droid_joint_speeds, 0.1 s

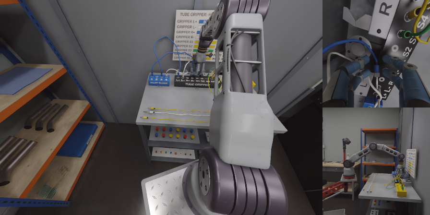R joints 26 51 63 2 66 157, 923 -309 79, 1 3 -100, -100 7 -1, 29, tips 18 -22 146, 18 22 146, -18 22 147, -18 -22 146. Torso joints 410. Camera 287 166 500, 64 -20 -74, -30 -95 0

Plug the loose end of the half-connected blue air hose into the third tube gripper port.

[0.00, 0.03, 0.02, 0.00, -0.05, 0.00, 0.77, 0.000, 0.000, 0.000, 0.000, 0.000, 0.000, 0.000, 0.000, 0.000, 0.000, 0.000, 0.000, 0.000]
